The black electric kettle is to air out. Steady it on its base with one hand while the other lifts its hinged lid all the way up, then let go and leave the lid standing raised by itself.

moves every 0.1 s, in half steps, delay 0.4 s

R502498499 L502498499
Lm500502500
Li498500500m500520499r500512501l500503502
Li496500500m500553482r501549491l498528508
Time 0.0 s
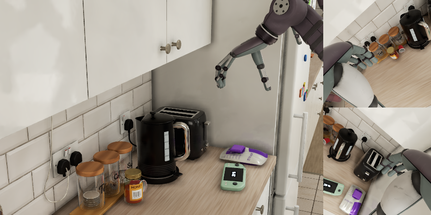C517 R610562663500600500409500541114t515476637i521609641m504609641r487610636l472611618e677587639 L559580565500600500591500459114t515524637i521391641m504391640r487390636l472389618e633587506

Li495500500m502565459r502571464l501567494
Li496500500m503549444r504559438l505575460
Lr502529451l507546439
Lr502506472l504512456
Lm500501495r500500491l502498480
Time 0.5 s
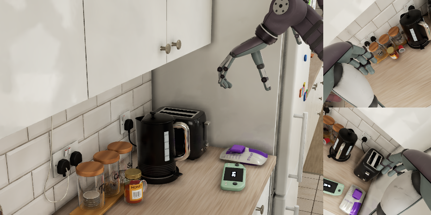C517 R610562663500600500409500541114t515476637i521609641m504609641r487610636l472611618e677587639 L559580565500600500591500459093t515525637i517391641m504444622r489440625l470423626e632587506

Rt500501500i500499500m500499500r500499500l500499500 Lt500499500i500501500m500500498r500499495l501498494
R499504498499500503500t500511502i500488500m500488500r500488500l501490503 L500502504499502503500t500489502i500512500
R495514499496502505500l501489502 L498506513499506505500t500487502i500512500
R486534496490506511500t500517501i500489500m500488500r500488500l500485501 L492516533497514511500t500485502i500512500
R474556495482510517500t500514500i500488500m500488500r500488500l500488500 L484528556494522517500i500512500
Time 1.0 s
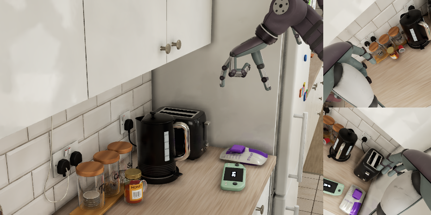C517 R610562663500600500409500541114t515476638i521609641m504609641r487610636l472611618e677587639 L559580565500600500591500459082t515525637i515391641m507465581r491468571l478469564e632587506

R464576494477514523500t500512500i500488500m500488500r500488500l500488500 L477538574490528522500i500512500
R458588495474516527500t500512500i500488500m500488500r500488500l500488500 L473544584489532525500i500512500
R455594494472516528500t500511500i500488500m500488500r500488500l500488500 L471546585490534527500t500496498i500512500
R454594492472516531500t500510500i500488500m500488500r500488500l500488500 L471546585491534528500t500491499i500512500
R454594492472516531500t500507500i500489500m500489500r500489500l500495500 L470544583491534528500t500489500i500512500
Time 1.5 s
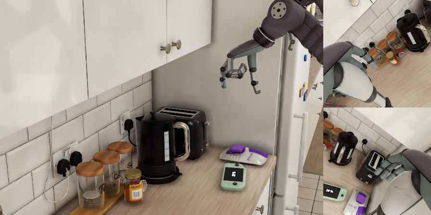C517 R605571662492599492411496545076t515498639i521589641m504589641r488589636l473590621e691587640 L556584574491600497586506449053t515506642i515412641m507465580r491468571l478468563e633587506

R454594492472516531500t500505500i500495500m500495500r500495500l500496500 L468544584491536528500t500489500i500505500
R454594492472516528500t500494500i500499500m500499500r500497500 L467546585491536528500t500490500i500504500
R452594494472516528500t500504500i500494499m500497499 L466546583491536528500t500492500
R451592492472516528500t499500500i500498500m500498500 L466546580491534528500t500493500
R449592493473516530500t500502500 L466546580490534527500t500501500i500506499m500500499r500500499l500500499
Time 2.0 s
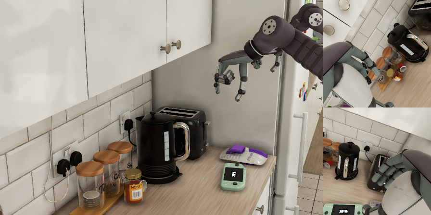C517 R594591660470592475418489557045t515512640i521572641m504572641r488572636l473575621e709588635 L548594592470595494568517429034t515496640i515429641m507465580r491468571l478468563e630587509

R449592493473516530500t500498500 L464546581490534527500t500489498i501517495m500500496r500500496l500500497
R449594493473516530500t500502500 L462546581490534527500t500499500i500499500m499500500r501500500l500501500
R448594494472516528500 L462546581491534528500t500490499i500504499m500500499r500500499l500500499
R447592492472516528500 L461544579491536528500t500504501i499489503m500500502r500500502l500500502
R446590490472516528500 L461546579491536528500
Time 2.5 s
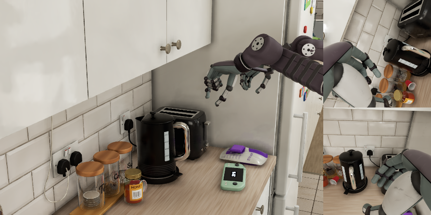C517 R581610658448577462428486568044t515511640i521570641m504570641r488572636l473574621e715589632 L539604610451587497543522412020t515486640i515437639m507465579r491468569l478468562e625587514

R444590491472516528500 L457544577491536528500
R444590491472516528500 L456544575491534528500i500498500
R440590493472516528500 L453542574491534528500
R439588494473516530500 L450542573490534527500
R438584497473516530500 L448540573490536527500
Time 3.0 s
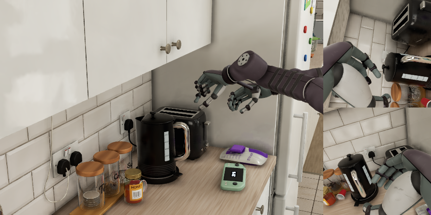C517 R568629657430556455440487579042t515513640i521570641m504570641r488571636l473574621e709587631 L530613628434575506514521403023t515485640i515431641m507465579r491468570l478468563e617589521

R436582501472516528500 L443538569490536527500
R431578501472516528500 L439534566491536528500
R431568501475516524500 L438528556492532526500
R437556500478514522500e410568607 L440522545493528523500
R452538501484510516500 L451512527494520517500
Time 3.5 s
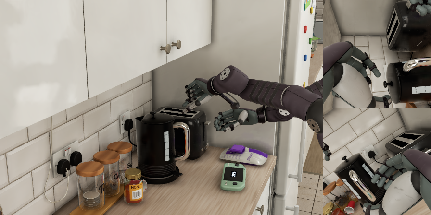C517 R554647656416530455451492587042t515513640i521570641m504570641r488571636l473574621e690589645 L518622645424562519485513402023t515486640i515430641m507465579r491468570l478468563e605595531

R466522501488508512500 L466506513496514514500
R479508501 L481500504
R492502498 L493498500
hold
L501500497500502500500
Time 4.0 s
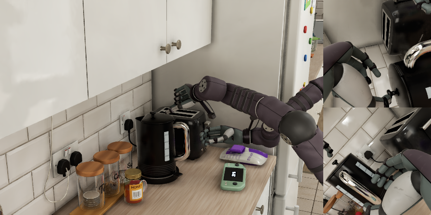C517 R541658657409510461460499592042t515513640i521570641m504570641r488571636l473574621e673601665 L506626655420551531466504406023t515486640i515430641m507465579r491468570l478468563e591605537

hold
hold
L502498499
hold
hold
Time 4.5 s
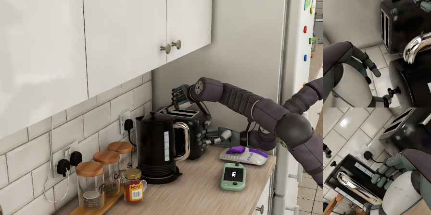C517 R539658657408509461461500592042t515513640i521570641m504570641r488571636l473574621e672602667 L504626655420550533464503407023t515486640i515430641m507465579r491468570l478468563e589607537

R502496496
hold
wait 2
R495498499 L496500500
R485498497 L487504505
R467500496 L474512511
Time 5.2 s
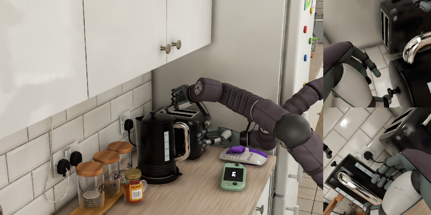C517 R539658657408509461461500592042t515513640i521570641m504570641r488571636l473574621e672602666 L504626656420550533464503407023t515486640i515430641m507465579r491468570l478468563e589607537

R455502494 L463516515500498500500
R448504494 L458520516
R448504491 L456520517
R454502490 L463518512
R465502488 L469514511
R476502491 L481508507
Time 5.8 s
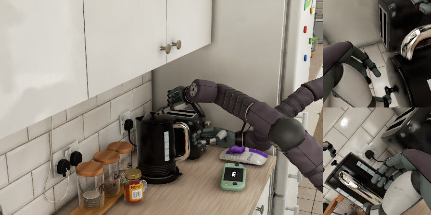C517 R532658656408509461461500592042t515513640i521570641m504570641r488571636l473574621e666605669 L498629658420550532464503407023t515486640i515430641m507465579r491468570l478468563e585612542

R484498493 L489506504
R492498495 L496502500
hold
hold
Rt500506500i500494500m500494500r500494500l500494500 Lt500493500i500506500
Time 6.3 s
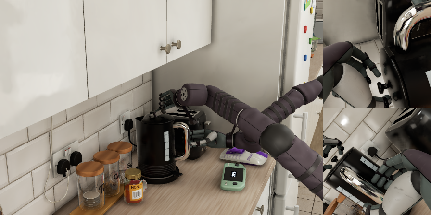C517 R524659655408509461461500592042t515513640i521570641m504570641r488571636l473574621e660609670 L492632661420550532465503407023t515486640i515430641m507465579r491468570l478468563e582617547

Rt500512500i500488500m500488500r500488500l500488500 Lt500487500i500512500
Rt500512500i500488500m500488500r500488500l500488500 Lt500487500i500512500
Rt500503499i500498499m500499499r500493500l500493500 Lt500497500i500505500
Rt501509497i499495497m500499498 Lt500492498i501508497m500500499r500500499l500500499
Rt502522493i499489495m500496497r500497499 Lt501481494i502518492m500500496r500500496l500500497
Rt503530490i499484494m500493497r501495498 Lt502470488i504528485
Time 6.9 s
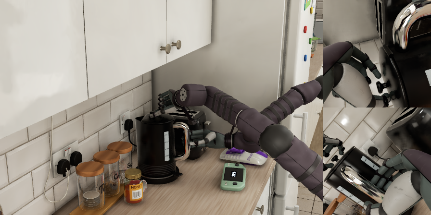C517 R524659655408509461461500592026t515521640i521562641m504562641r487563636l473565621e659609670 L492633661420550532465503407010t515477640i515438641m507465579r491468570l478468563e582618547

Rm500493497r501494498 Lt502478492i503520490m500500496r500500496l500500497
Rt503530490i499481493m500490497l500497500 Lt503482495i502515494m500500496r500499496l500500497
Rl500496500 Lt502487496i501511496m500500496l500499497
Rt502530489 Lt502483495i501514494m500500496r500499497l500499497
Rt502530489i498483493m501492497 L502496499t502479493i501517492m500500496r500499497l500499497
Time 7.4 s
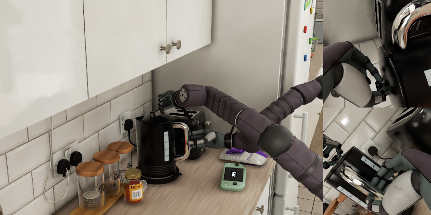C517 R524659654408509461461500592018t515527638i521560640m504560639r488559636l473561621e659609670 L491633661420550532465503406000t515469638i517448638m507465576r491468566l478468560e582618547

Rt502528490i498484494 Lt503477492i502520491m500500496r500499497l500499497
Rt502526491m501493497 Lt504475491i503522490m500499497r500499497l500499497
Ri499485494m500493497 Lt504473490i503523488r500499497l499499498
Rt501524492 L503494498502500503500t503475491i502521490m500498498r500499498l499499498
Rt501523493i500486495r500496498 L502488499503500510500i503520491r500498499l499499499
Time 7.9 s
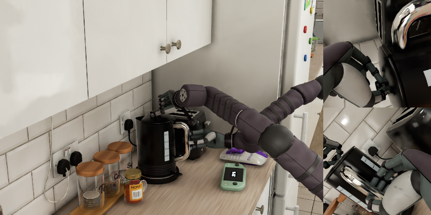C517 R524659655408509461461500592018t516526639i521559640m504559640r488558636l473557621e659609670 L492633661420550532465503407000t514470638i515448638m507465569r491466561l478467555e582618547

Rm500494497 L501484497505500516500t505477492i504519491l500498499
Rt501522493i499487495 L501478497505500520500t504479494i503516493
L505478497504498523500t502482495i501514494
L508480498504498523500t501483495
R503502498500498500500t501523493i499485495 L507490500503500521500t503484495i501513494
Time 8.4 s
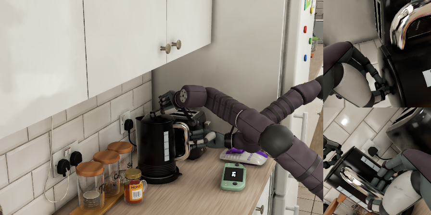C517 R524659655408509461461500592018t515526639i521559640m504559640r488558636l473557621e659609670 L492633661418548532464502407000t515470639i516449639m507463566r491464558l477465552e582616546

Rt501525492i499485494m501493497 L508488498503500521500t503485495i500511495
L510484494501500518500t501493498i500506498
L515474494499498514500t501500500i501500500
L519470493497498511500t501501500i501499500
L524468493496496509500
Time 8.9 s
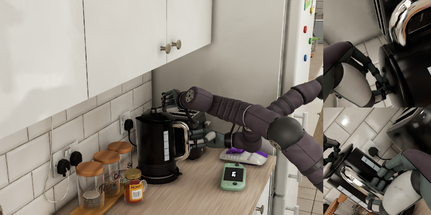C517 R524659655408509461461499592018t516526639i521560640m504560640r487558636l473557621e659609670 L493629661412533534464499407000t515470639i516449639m507463565r491463558l477464552e590609546

L530468492496494509500t500499500
L535466493494494510500t499500500i498497501m500502514r500505513l501504511
L540468493494494510500t500495499i499501499m500502513r500504511l501504510
L542470492495492512500t500490498i499506498m500501507r500502505l500502505
L543478491497492511500t500487497i501512496m500500496r500499496l499500497
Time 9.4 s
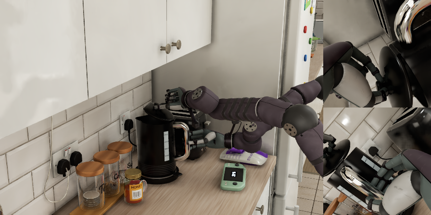C517 R524659655409509461460499592018t516526639i520559640m504560640r487558636l473557621e659609670 L496624660409524532465495406002t516472639i517447639m507463565r491463558l477464552e602601551

L546480491497492511500t500486497i501514495m500500496r500500496l500500497
L546484491499492510500i501512495m500500496r500499497l500499497
L546488491499490510500t499489497i501509496m500500496r500499497l500499497
L543490493498492508500t499492498i501507497r500499497
L538494494500492507500t498494498i501505498m500500496r500499497l500499497
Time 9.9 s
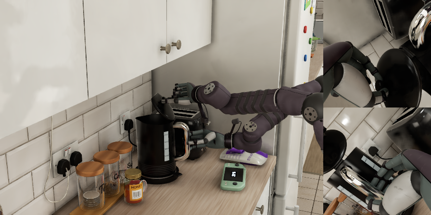C517 R524659655409509461460500592018t515526639i520559640m504560640r487558636l473557621e659609670 L504618659405517528470489405003t516473640i515445640m507465574r491467564l478467558e618595558

L529496494499494505500i501504499m500499498r500499498
L523496496500494504500m500498499l500499499
L516496495t497490498i501507498
Lt496487497i501509496m500499499r500499499
Li501510496l499499499
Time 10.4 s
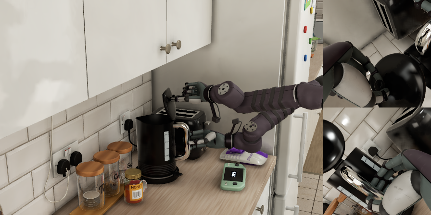C517 R524659655409509461460500592018t515526639i520559640m504560640r487559636l473557621e659609670 L512616657403511522476487404004t517474640i515445640m507465568r491466560l478466554e633594565

Lt496489497i501509496m500500498
Lt496490497i501508497r500499499
hold
L506496499t497493498i501506498
Lt499498499i500502499r500501500
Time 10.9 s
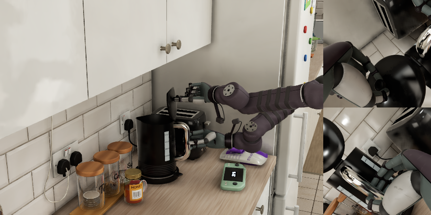C517 R524659655409509461460500592018t515526639i520559640m504560640r487559636l473557621e660609670 L514616657403510520478486403004t517473640i515445640m507463567r491464559l477465553e636594567

Rt500520494i500488496m500494498r500497499 L508496498t500501500i500499500r500501501
Rt500507499i500496499m500498500r500499500 L508494498t500503500i500497500
Rt500499500i500501500m500501500r500501500l500501500 L510494497t500504500i500495500
Rt500497500i499503500m500503500r500503500l500504500 Lt498516499i500482500m500501506r500502505l501502504
Rt500496500i500505500m500505500r500505500l500506500 L507500496t498526499i500469500m500503509r500502506l501502505
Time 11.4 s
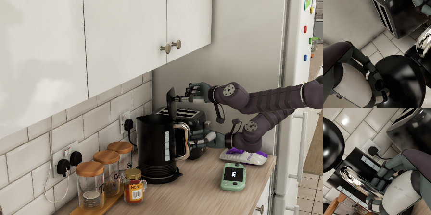C517 R524659655409509460460500592018t515526639i520559640m504559639r487559636l473557621e660609670 L514616657403510520478486403006t517474640i515445640m507463566r491464558l477464552e637594567

Rt500482500i500518500m500518500r501512500l500520500 L506500494t498536499i500464500m500503509r500502507l500502505
Rt500472500i500526500m500525501r500525500l500530500 L509500495t499533498i500465500m500500507r500502506l500501506
R503496498t500467500i500532500m500529501r500534500l500533501 L513498495m500499505r500501505l500502505
R508496498t500468498i500532500m500530501r500529501l500530498 L521496492t500509498i500490500
R516496500i500520500m500523500r500520499 L533492485
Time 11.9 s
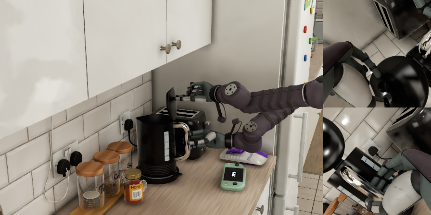C517 R524659655409509460460500592027t515522639i520564640m504564640r487563636l473562621e659609670 L515615657403510520478486403040t516497640i515418641m507465573r491466564l478466557e638594567

R524496502i500510499m500513499r500514499 L544488476r500500501l500500501
R538496505l500502499 L554486461m500500501
R552494506l500502499 L560484448
R566490510 L563482442
R573486510l500501500 L564480439
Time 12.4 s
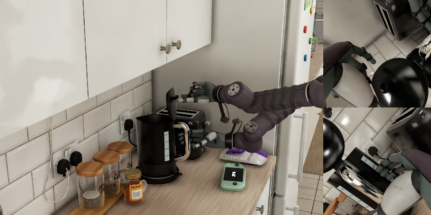C517 R525659655409509461460500592114t515477638i521608641m504607641r487603636l472607620e661608670 L519615655403510520478486403082t515524637i515391641m507465579r491468570l478469562e643593565

R576484511l500501500 L560482444
R574482512l500501499 L553484448
R566484510 L543486458
R556486509 L533488466
R540492504 L522492478
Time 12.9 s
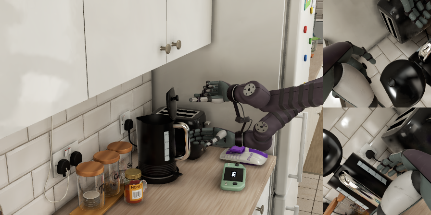C517 R539657657408509461460500592114t515476637i521609640m504609641r487610636l472610619e672601666 L533611644403510521478486403082t515524637i515391641m507465580r491468570l477468563e655588553

R527494503 L514496485
L507496491
hold
hold
hold
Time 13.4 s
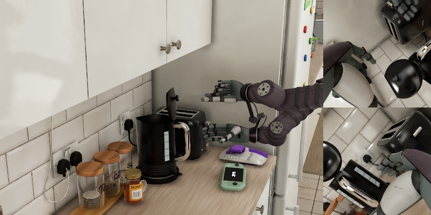C517 R550655659408509461460500592114t515475637i521609640m504609641r487610636l472607620e681596659 L540609637403510520478486403082t515524637i515391641m507465580r491468570l477468563e661587546

hold
hold
L504498495
L504496495
hold
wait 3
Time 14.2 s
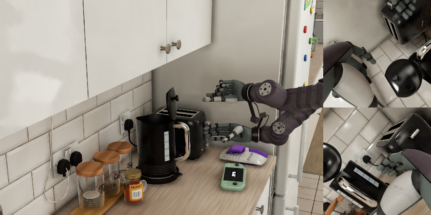C517 R551655660409509461460500592114t515476637i521609640m504609641r487610636l472607620e682595659 L540609637403510520479486403082t515524637i515391641m507465580r491468570l477468563e661587546

hold
hold
hold
hold
hold
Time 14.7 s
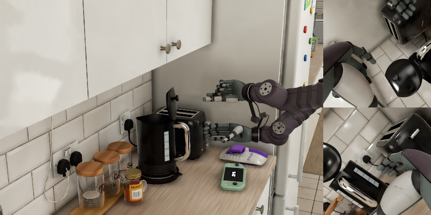C517 R551655660409509461460500592114t515476637i521609640m504609641r487610636l472607620e682595659 L540609637403510520479486403082t515524637i515391641m507465580r491468570l477468563e661587546

hold
hold
hold
hold
hold
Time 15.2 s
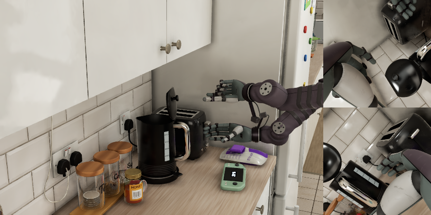C517 R551655660409509461460500592114t515475637i521609640m504609641r487610636l472607620e682595659 L540609637403510520479486403082t515524637i515391641m507465580r491468570l477468563e661587546

done
